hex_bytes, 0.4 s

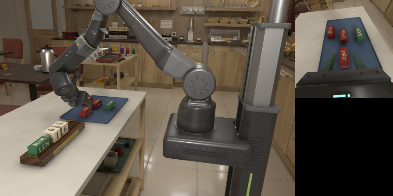R -303 394 1090, 15 64 75, 98 0 -20, 56. Base. Camera 464, 1 31 95, 100 -2 0

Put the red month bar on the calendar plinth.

7C87F98708137FF7EA7CA800800800
